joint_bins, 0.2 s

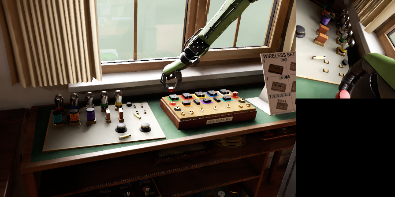R joints -47 59 83 -18 80, 207 -575 134, -8 -7 -99, 85 -52 -3, 18, tips 16 30 124, 24 63 125, 6 63 125, -10 43 56. Torso joints 936. Base. Camera 652 377 569, -30 -85 -43, -95 32 3

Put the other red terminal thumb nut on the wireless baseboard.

142 109 99 166 113 10 128 128 128 128 128 128 128 128 128 128 128 128 128 128 128 128
